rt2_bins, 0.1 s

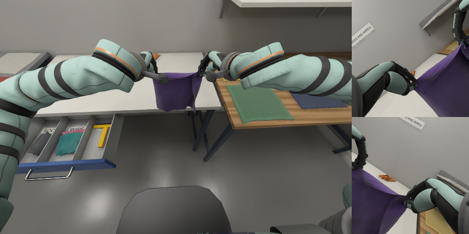R 517 -115 1061, 36 31 -88, 92 0 38, 0, tips 14 37 102, 18 48 105, 3 46 103. L 517 50 1062, 37 -18 -91, -93 0 -38, 0, tips 15 -38 102, 19 -49 106, 3 -46 103. Base. Head -3 45. Camera 165 -5 1310, 57 -4 -82, -5 -100 1

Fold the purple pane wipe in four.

0 126 128 117 128 128 128 255 128 128 128 128 128 128 128 128 128 127 128 118 128 128 128 255 128 128 128 128 128 128 128 128 128 128 128 128 128 128
